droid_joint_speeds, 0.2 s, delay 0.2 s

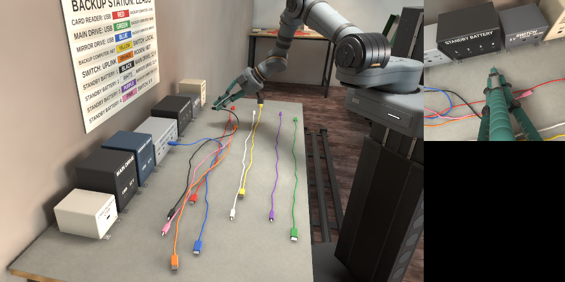R joints -4 95 61 98 -64 -45 10, 389 -502 97, 61 -43 -67, -23 -90 37, 13. Torso joints 834. Base. Camera 900 618 552, -35 -82 -45, -92 39 1

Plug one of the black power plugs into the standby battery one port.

[-0.65, 0.06, 0.02, 0.00, 0.85, 0.31, -0.27, 1.00, 0.000, 0.000, 0.000, 0.00]
